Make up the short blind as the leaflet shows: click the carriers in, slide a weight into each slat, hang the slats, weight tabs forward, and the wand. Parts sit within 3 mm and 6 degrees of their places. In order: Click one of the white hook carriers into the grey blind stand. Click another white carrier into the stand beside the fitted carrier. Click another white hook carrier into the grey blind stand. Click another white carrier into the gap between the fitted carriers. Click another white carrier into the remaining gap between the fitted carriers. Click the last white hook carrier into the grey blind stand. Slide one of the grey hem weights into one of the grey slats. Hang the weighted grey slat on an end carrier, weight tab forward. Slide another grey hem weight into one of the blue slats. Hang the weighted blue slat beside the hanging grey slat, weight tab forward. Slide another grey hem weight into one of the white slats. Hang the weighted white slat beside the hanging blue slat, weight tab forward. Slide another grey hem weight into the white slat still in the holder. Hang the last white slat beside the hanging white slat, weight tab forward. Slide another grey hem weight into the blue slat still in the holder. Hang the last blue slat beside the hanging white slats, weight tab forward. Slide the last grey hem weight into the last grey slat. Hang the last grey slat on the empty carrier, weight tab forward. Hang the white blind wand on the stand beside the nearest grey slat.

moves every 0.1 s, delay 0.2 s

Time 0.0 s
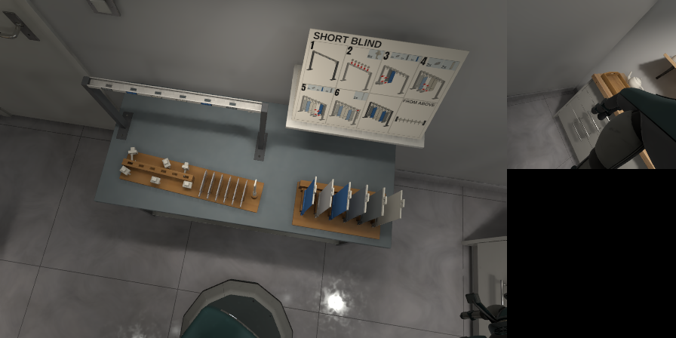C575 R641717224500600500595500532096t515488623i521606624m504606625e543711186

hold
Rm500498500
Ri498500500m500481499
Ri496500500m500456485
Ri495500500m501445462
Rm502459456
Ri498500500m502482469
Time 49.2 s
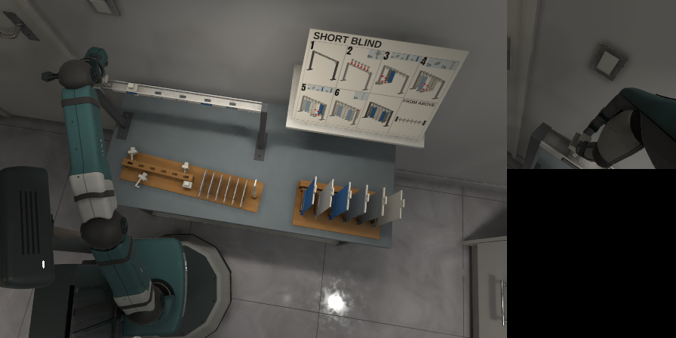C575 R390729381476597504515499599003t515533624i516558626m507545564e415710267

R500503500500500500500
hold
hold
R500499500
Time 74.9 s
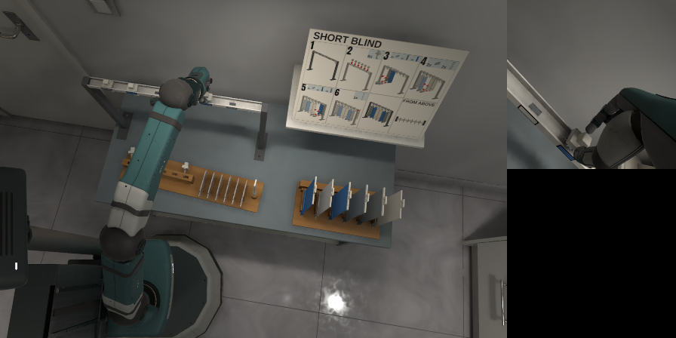C575 R468734369517599500515498599014t515527624i515567625m507544569e428708260

R499487500500501501500m500500502
R499490500m500500502
hold
Rm500500502
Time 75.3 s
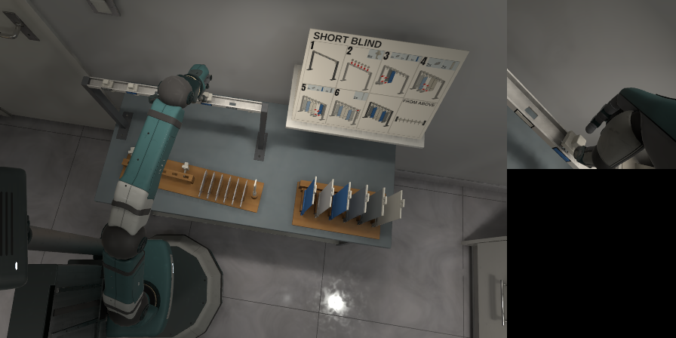C575 R467731369516599500516498599013t515527624i515566625m507544571e428708261

hold
Rt500504500i500497500m500499502
hold
Rt500504500i500496500
Rt500504500i500496500
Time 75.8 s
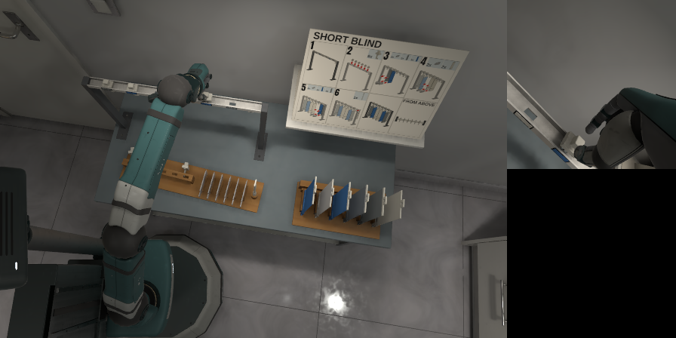C575 R467730369516599500516498599009t515530624i515564625m506544574e428709262

Rt500504500i500496500
Rt500504500i500496500
Rt500504500i500496500
Rt500504500i501496500
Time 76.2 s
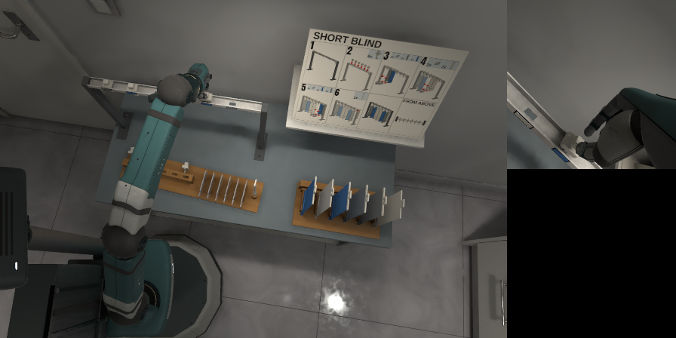C575 R467730369516599500516498599002t515535624i516560625m506544574e428709262

Rt500504500i501496500
Rt500504500i501496500
Rt500504500i500496500
Rt500504500i500496500
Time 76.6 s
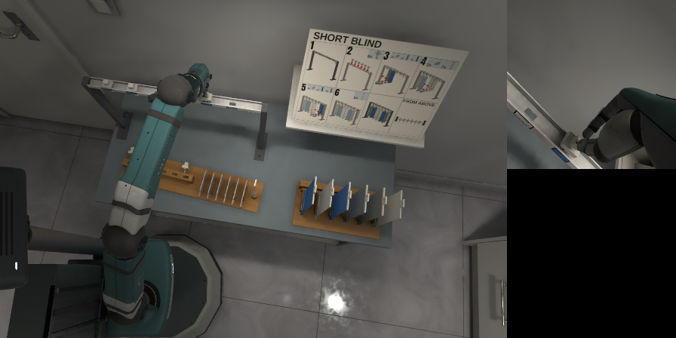C575 R467730369516599500516498599000t515539624i517556625m506544574e428709262

Rt500503499i500497499m500500499
R500502499t501509497i502491497m500500498
R500505499m500500497
R500507500t500504499i500496499m500500497
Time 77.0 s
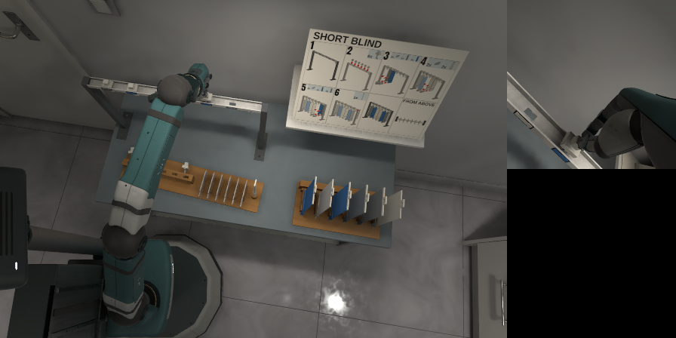C575 R467730369516599500516498599000t515541624i516553626m506544574e428709262

R501511500t500507498i500493498m500500497
R501515500m500500497
R501516501t501508497i501492497m500500497
R500517501t502509497i502491496
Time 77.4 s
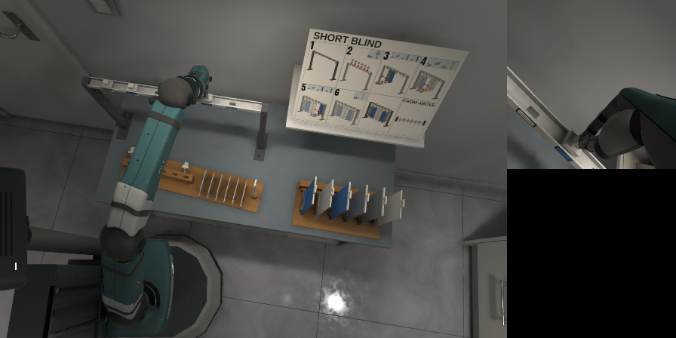C575 R467733369516599500516497599000t515542624i516552626m506544570e428707260

R500516501t502510497i502490496m500500498
R501517500t502511496i502489496
R501520501t502511496i502487495m500500498
R501521502t502512496i502486495
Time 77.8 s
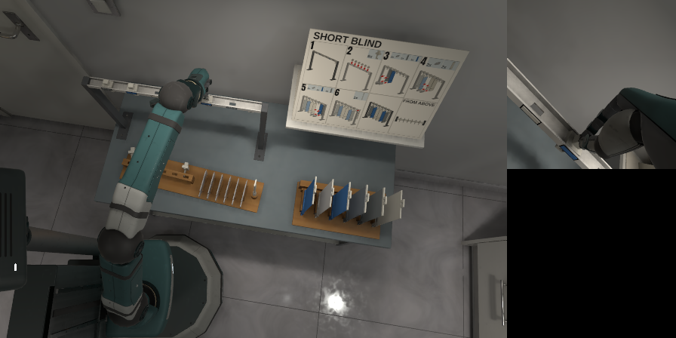C575 R467735368516599501516496599000t514543624i517553626m506544567e427707259

R502520502t503513495i503485494m500501498
R502513502t503514495i503484494m500501498
R502505502t503515494i503483493m500501498
R501495502
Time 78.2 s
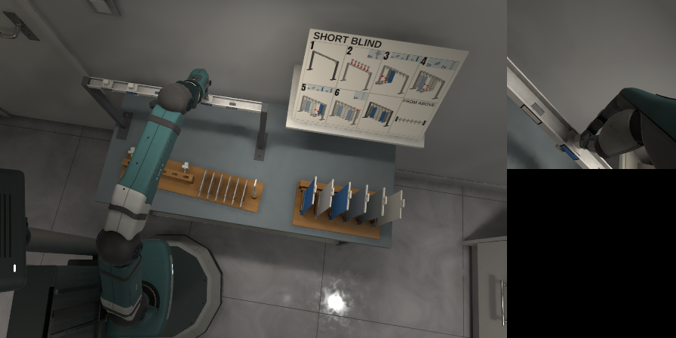C575 R467735368517599502516496599000t515543624i517553626m506545565e427707259

R500487501
R500483500t502514494i503486494m500500499
R500486499t502515494i503485493
R500492500i502484493
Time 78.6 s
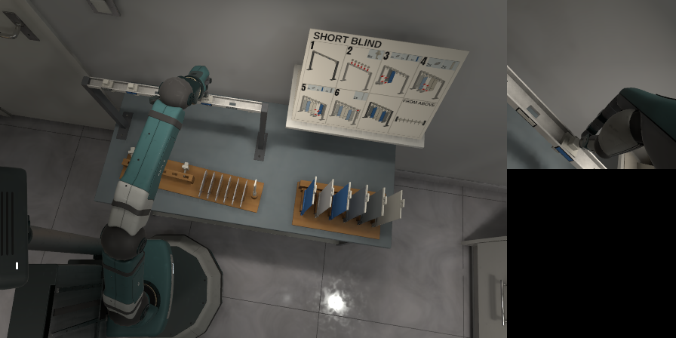C575 R467731369516599500516498599000t515543624i517552625m506545564e428709261

hold
hold
hold
R493502493499503504500t502513495i498487494m500500501
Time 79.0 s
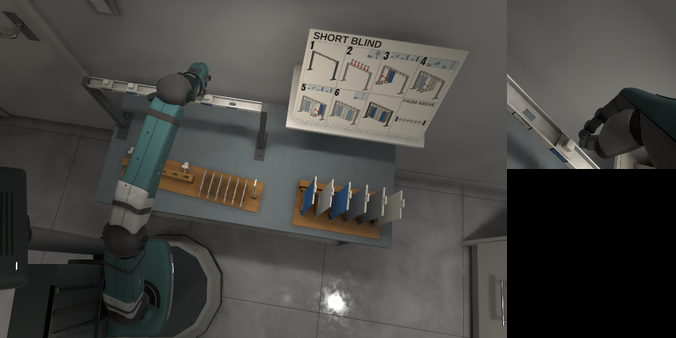C575 R467729369516599500516498599000t515543624i521551625m507545563e428709262

R485505486499507508500t500504498i497494497m500499505
R478510476499513512500t500494500i496505500m500498508
R476517470499518515500t500491500i497508500m500500506
R483529468500523517500t500490500i498511501m500500506
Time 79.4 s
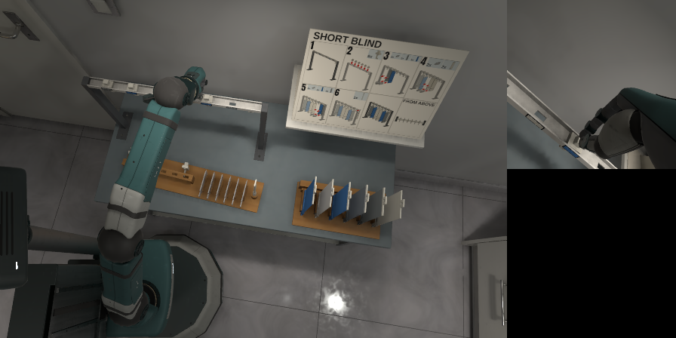C575 R463731365508600498524500597000t515542624i519552625m507544566e427707259

R495540470502526516500i498508501m500500504
R512549476505526513500t500493500i498507500
R525554483508525510500t500494501i499505500
R534556489509522507500t500494501i499506500
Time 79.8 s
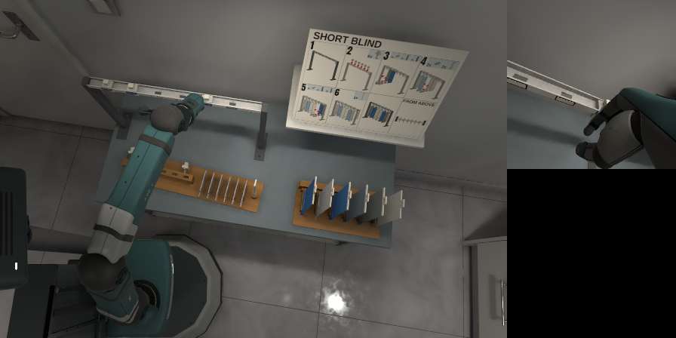C575 R458747351482598503558508581007t515531624i516563626m507544574e421698242

R539556492510520505500t500496500
R541553493511518503500
R541549494510516502500
R538542495508513501500
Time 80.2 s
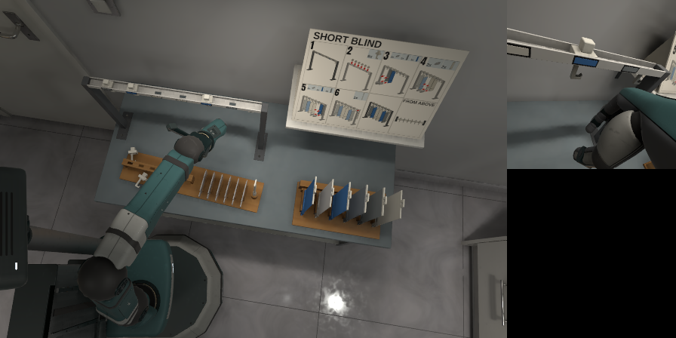C575 R473771349477594524579504561015t515526624i515568626m507544574e424698240

R533533496507510499500
R525524496505506499500
R518516497504504499500
R510508498
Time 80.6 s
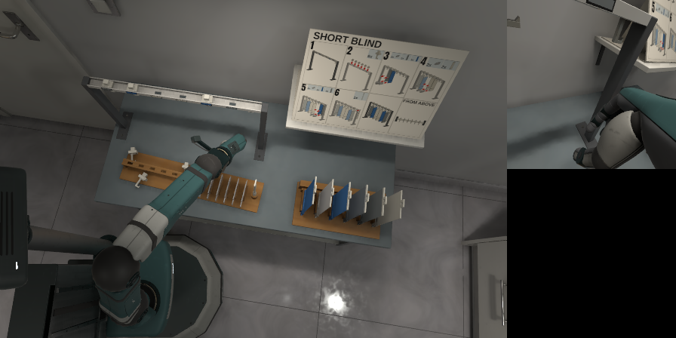C575 R485784348481591536587499549016t515525624i515569626m507544574e428700244

R504502499
hold
R501499500500500500500
B500500499
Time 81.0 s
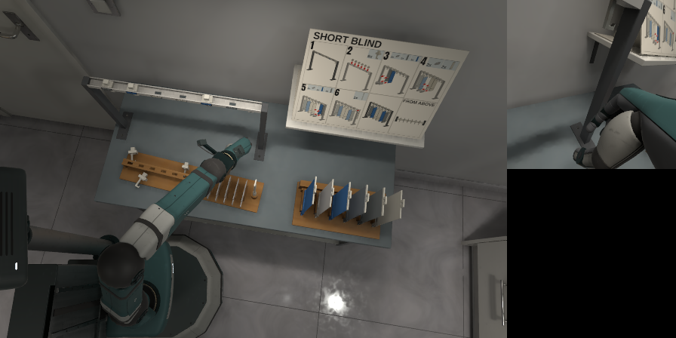C575 R489787348482590539589497546016t515525624i515569626m507544574e430701246

R500500499 B500500489
B500500472
R501500499 B500500455
B500500448
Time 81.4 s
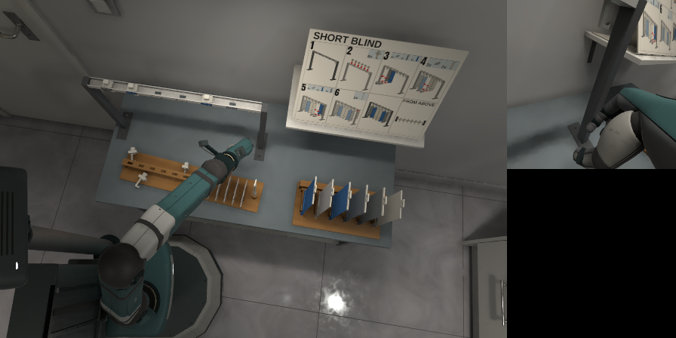C575 R493787344484591539590497543016t515525624i515569626m507544574e432701245

B500500452
B500500465
B499500484
R499500501 B496500497
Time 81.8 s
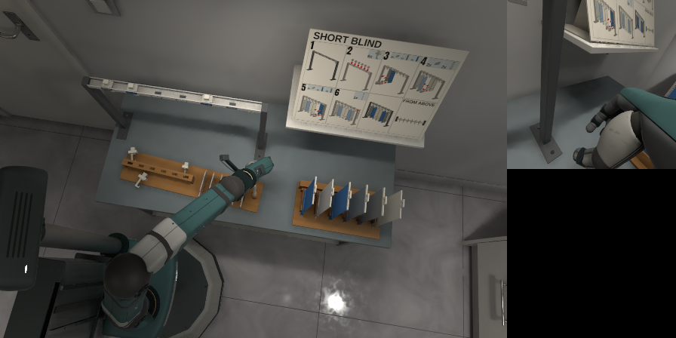C575 R509787331489590541595497531016t515525624i515569626m507544574e434701240

B490500502
B482500502
B473500501
B465500500
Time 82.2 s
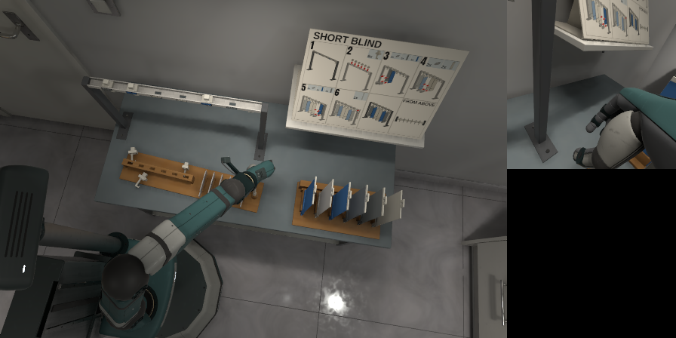C575 R507787330489590541595498530016t515525624i515569626m507544574e431701240

B459500500
B453500500
B447500500
B442500499
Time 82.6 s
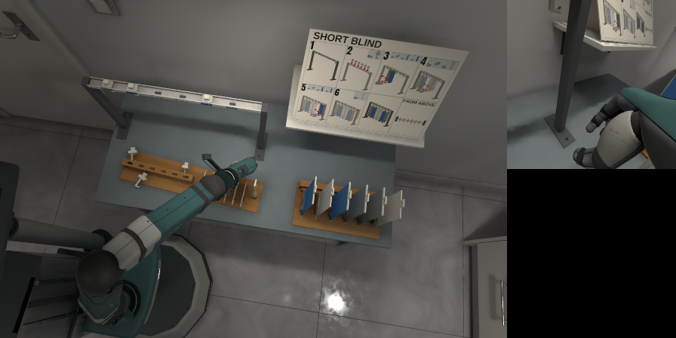C575 R490787333489590541595498530016t515525624i515569626m507544574e414701243

B438500499
B434500499
B431500500
B429500500
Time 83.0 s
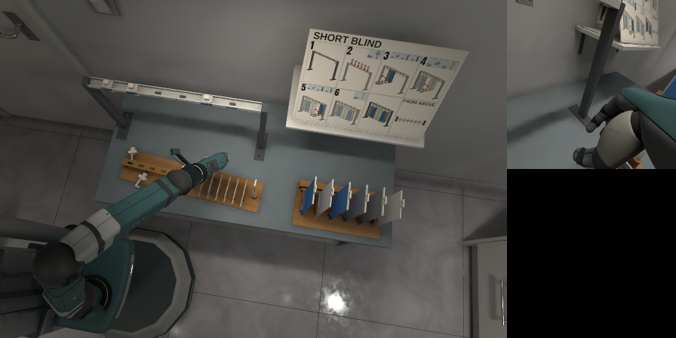C575 R467787337489590541595498530016t515525624i515569626m507544574e395701246

B428500500
B427500500
B428500500
B429500500
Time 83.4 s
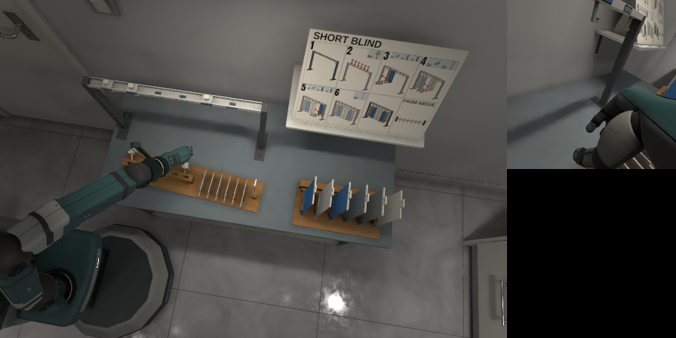C575 R433787342490590541595497530016t515525624i515569626m507544574e358701252

B432500500
B436500500
B440500499
B445500499
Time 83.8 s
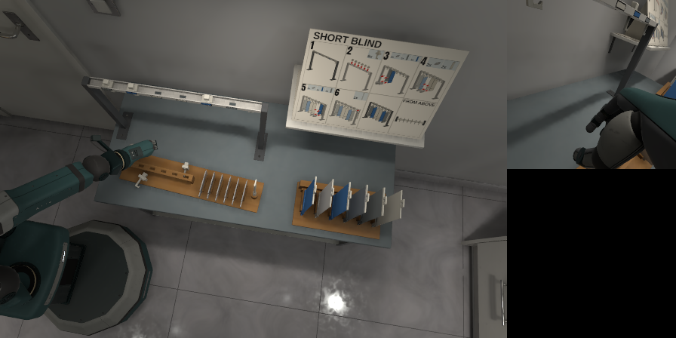C575 R407787347490590541595497530016t515525624i515569626m507544574e335701256

B450500500
B456500500
B462500500
B470500500
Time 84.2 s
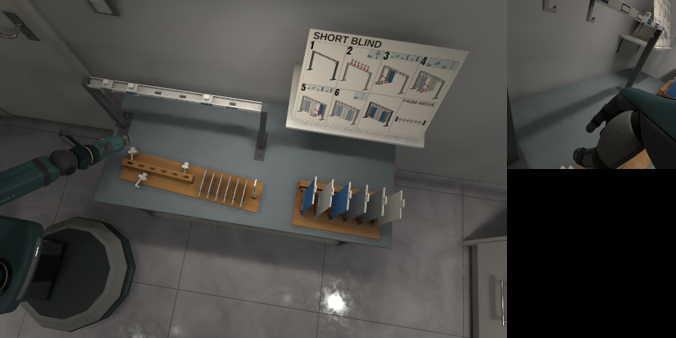C575 R383787351490590541595497530016t515525624i515569626m507544574e307701261

B478500500
B485500500
B492500500
hold
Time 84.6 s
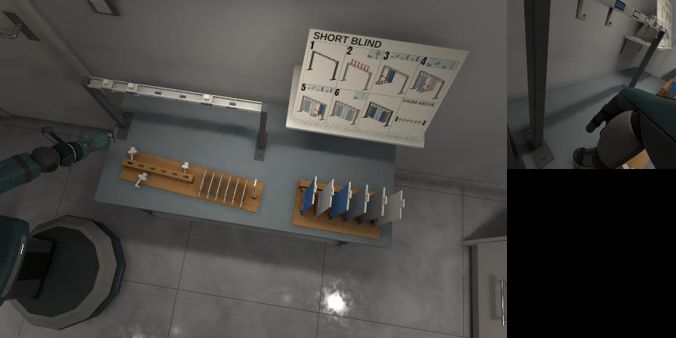C575 R373787352490590541595497530016t515525624i515569626m507544574e298701262

hold
hold
hold
R507509499501502501500
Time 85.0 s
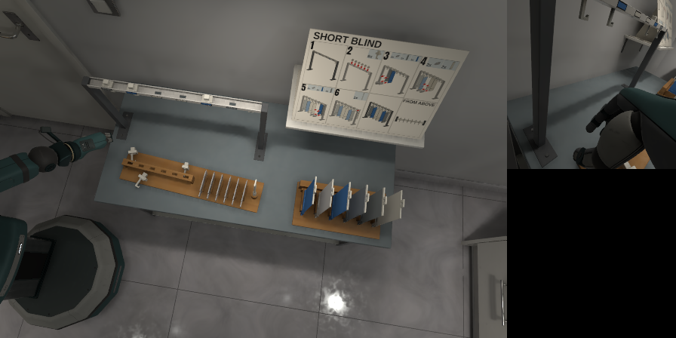C575 R372787352490590541595497530016t515525624i515569626m507544574e296701263

R515520497502505501500
R523532496503507502500
R528538495504508502500
R528538495504508502500
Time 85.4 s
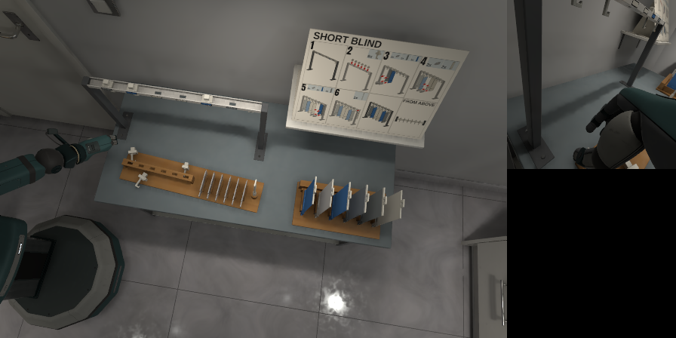C575 R376793352490589544597498525016t515525624i515569626m507544574e299703264

R525533495503507502500
R518524495502505501500
R513516496502504500500
R507508497501502500500
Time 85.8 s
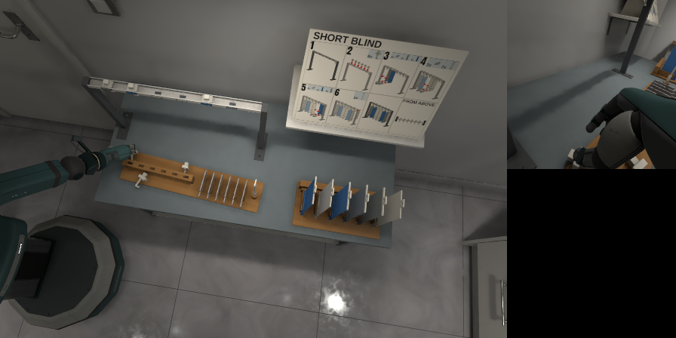C575 R387808351492587549599501514016t515525624i515569626m507544574e309710271

hold
hold
hold
hold
R498509504
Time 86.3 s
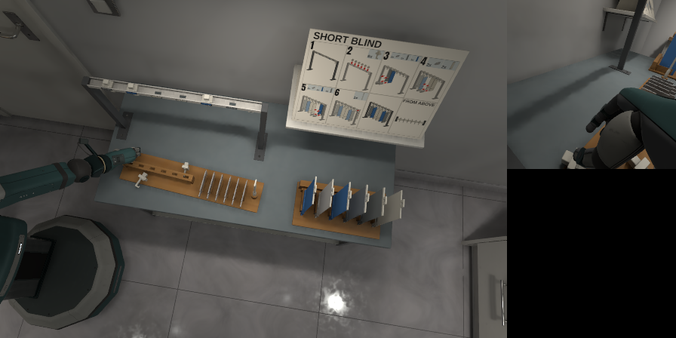C575 R389811350493587550599501512016t515525624i515569626m507544574e312713272

R496519507501499500500
R496524509
R496524508500499501500
R496520506
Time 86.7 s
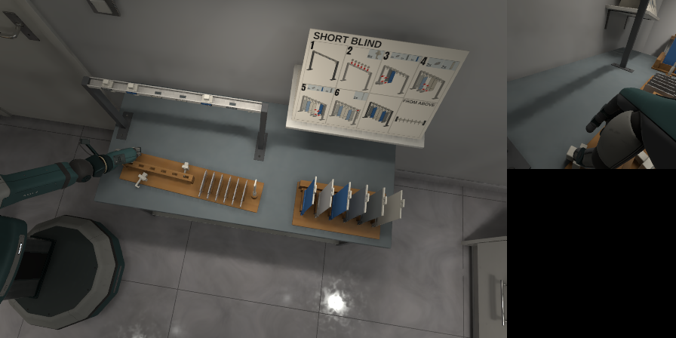C575 R388818353493586550599501513016t515525624i515569626m507544574e314716275

R497516505
R498517503
R499517501500500500500t491498501
Rt488499501
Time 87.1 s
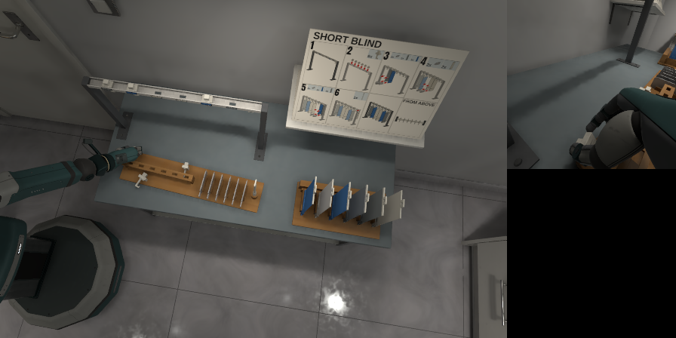C575 R387823355492586551599501514014t523527624i515569626m507543574e316718278

Rt491504500i500494500
R500500499t498502500
Ri501493500
Ri501493500
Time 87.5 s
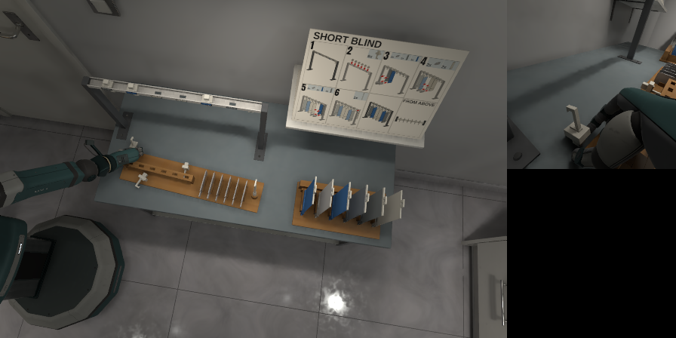C575 R386826355491586551599502514015t516524625i515565626m507543574e317720279

Ri501493500
Ri500493500
Ri500493499
Rt499506499i501495498
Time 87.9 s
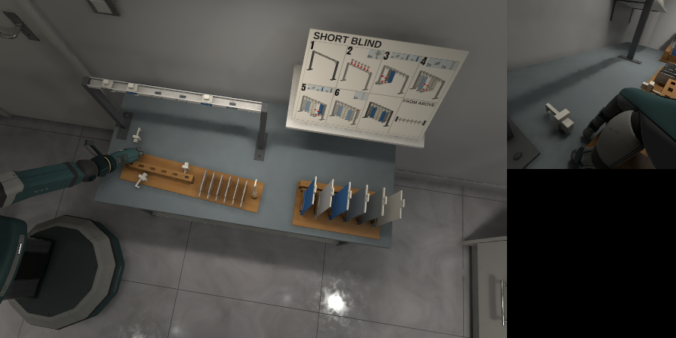C575 R387826355492586551599502514012t517524625i516558626m507543574e317720279

Rt499511498i501493497m500500498
Ri501495498m500500497
Rm500500497
Rm500500497
